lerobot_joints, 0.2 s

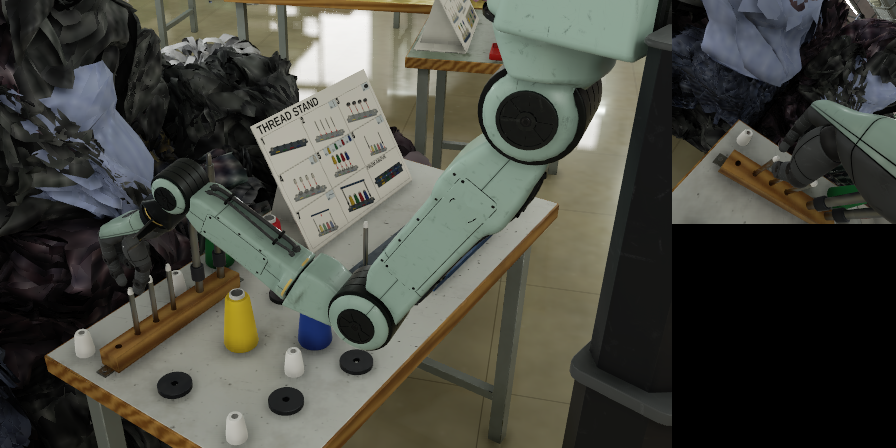R joints -17 25 93 -6 -77 9, 716 195 907, 7 1 -100, 99 14 7, 9, tips 19 36 148, 21 76 150, 8 52 89, -13 48 80. Torso joints 638. Camera -336 761 1695, 60 -62 -51, -72 -69 -1
{"j1.pos": -17.3, "j2.pos": 24.8, "j3.pos": 93.4, "j4.pos": -6.2, "j5.pos": -77.4, "j6.pos": 8.6, "grip.pos": 7, "thumb_x.pos": 18.7, "thumb_y.pos": 36.4, "thumb_z.pos": 148.3, "index_x.pos": 20.7, "index_y.pos": 75.6, "index_z.pos": 150.4, "middle_x.pos": 8.2, "middle_y.pos": 52.4, "middle_z.pos": 89.4, "ring_x.pos": -13.4, "ring_y.pos": 48.1, "ring_z.pos": 79.7, "t1.pos": 637.9}

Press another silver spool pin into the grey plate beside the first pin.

{"j1.pos": -17.2, "j2.pos": 23.6, "j3.pos": 91.5, "j4.pos": -6.3, "j5.pos": -74.3, "j6.pos": 9.0, "grip.pos": 8, "thumb_x.pos": 18.0, "thumb_y.pos": 36.1, "thumb_z.pos": 148.4, "index_x.pos": 20.4, "index_y.pos": 75.4, "index_z.pos": 150.3, "middle_x.pos": 8.2, "middle_y.pos": 52.4, "middle_z.pos": 89.0, "ring_x.pos": -13.4, "ring_y.pos": 48.1, "ring_z.pos": 79.8, "t1.pos": 637.9}
